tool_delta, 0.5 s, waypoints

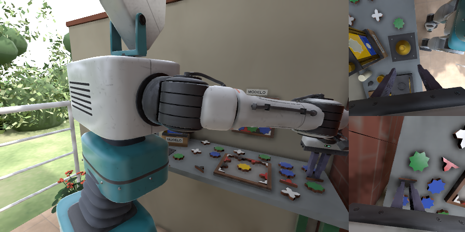R 571 371 609, 6 98 19, -94 0 34, 15. L -150 200 851, 0 100 0, -48 0 -88, 70. Base. Camera 390, 0 22 98, 100 -2 0

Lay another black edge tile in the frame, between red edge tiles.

R497523469496500478485 L500500500500500500500 B500500500
